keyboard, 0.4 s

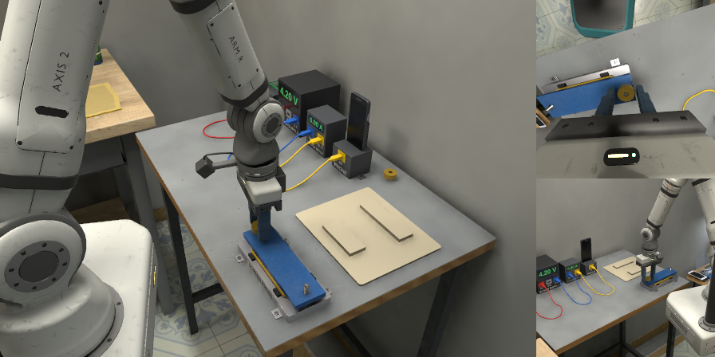R -25 544 614, 0 100 0, -32 0 95, 38. Camera 598, -1 58 81, 100 2 0

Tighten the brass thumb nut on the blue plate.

> a1 q48
